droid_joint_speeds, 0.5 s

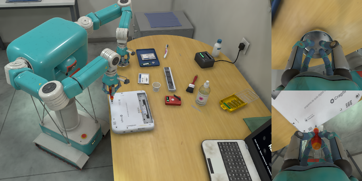R joints 102 40 -66 92 101 -100 -151, 471 -79 877, -2 0 -100, -69 -72 2, 17, tips 0 -15 121, 14 0 122, 0 14 122, -16 0 122. L joints 81 87 -70 140 -85 81 16, 332 292 775, 0 0 -100, 58 -82 0, 22, tips 0 17 123, 17 0 123, 0 -18 124, -17 0 123. Torso joints 250. Base. Camera 921 -764 1674, -30 65 -69, 90 44 3

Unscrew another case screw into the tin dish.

[0.06, 0.04, -0.07, 0.01, 0.08, 0.08, 1.48, 0.99, 0.000, -0.011, 0.015, 0.014, 0.003, 0.023, 0.002, 0.011, 0.020, -0.014, 0.003, 0.023, 0.00, 0.00, 0.00, 0.00, -0.01, 0.00, 0.00, 0.83, 0.000, 0.000, 0.000, 0.000, 0.000, 0.000, 0.000, 0.000, 0.000, 0.000, 0.000, 0.000, 0.002, 0.000, 0.000, 0.000]
